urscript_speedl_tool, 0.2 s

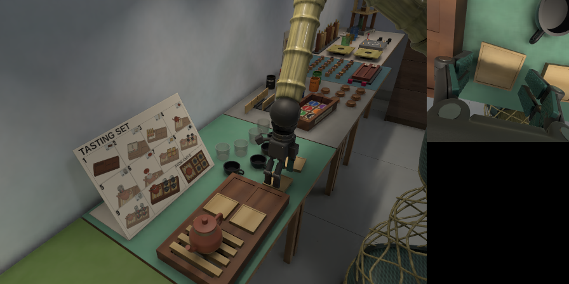R 187 669 796, 0 100 0, 60 0 80, 85. Camera 1460, -2 56 83, 100 4 0

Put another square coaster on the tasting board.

speedl(in_tool([0.006, -0.001, 0.064, 0.00, 0.00, 0.00]), a=5)
rq_move(61)
